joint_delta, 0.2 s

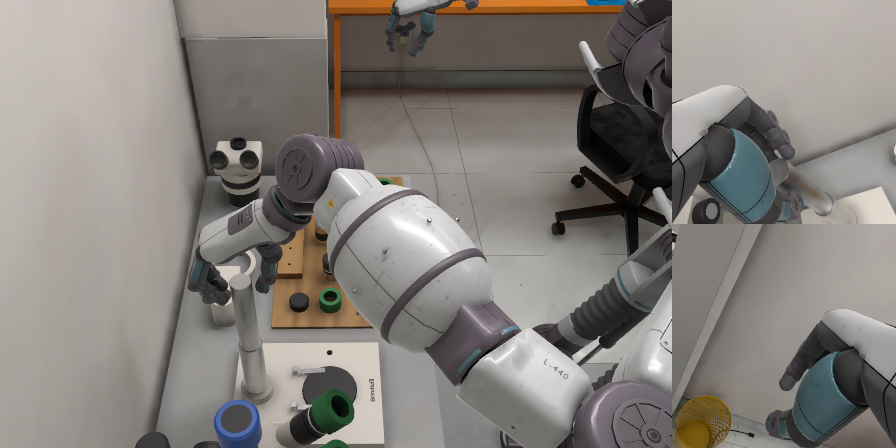R joints 125 121 -106 130 -118 48 -152, 441 -600 1053, 18 -3 -98, 97 -17 18, 15, tips 22 33 154, 23 83 155, 9 55 93. L joints 110 56 -80 110 60 -81 64, 751 245 1154, 0 -2 -100, -99 -16 0, 39, tips 22 -28 153, 34 -87 155, 9 -88 155. Torso joints 497. Base. Camera 618 868 1893, 0 -71 -70, -100 1 0

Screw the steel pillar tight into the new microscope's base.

R500499498499499499501501t500500500i500500500m500500500 L507447489486458344717499t500499500i500500500m500500500 T501 B500500500
